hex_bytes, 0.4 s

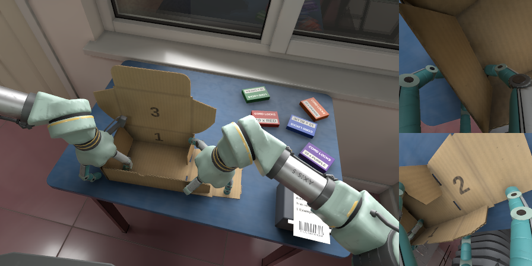R 14 575 268, -32 94 13, 23 21 -95, 132, tips 0 -104 133, 71 41 148, -29 19 148. L -234 602 323, 2 99 12, 99 0 -15, 68, tips 0 45 146, 35 -20 143, -35 -21 143. Base. Camera 620, 2 81 58, 100 -2 0

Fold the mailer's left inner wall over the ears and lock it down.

8008008008008008002E58008008008008008008008008008147D07898008008005098008357D983F7E18067CD7E3804800800800
